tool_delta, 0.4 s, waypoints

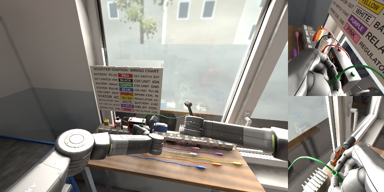R 271 431 495, -10 76 64, 99 0 15, 1, tips 18 34 106, 19 57 108, 7 44 64, -10 42 58, -22 42 52. L -9 473 558, 22 44 87, 97 -1 -24, 1, tips 18 -34 106, 19 -57 108, 7 -44 65, -10 -42 58, -21 -42 52. Base. Camera 547, 0 43 90, 100 0 0

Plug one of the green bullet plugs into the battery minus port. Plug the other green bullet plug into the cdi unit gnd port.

R500500500500500500499t500502500i501496498m500500501l501499500 L497500502500500501499t500496499i501504498m500500500r500500499l500500499 B500500500
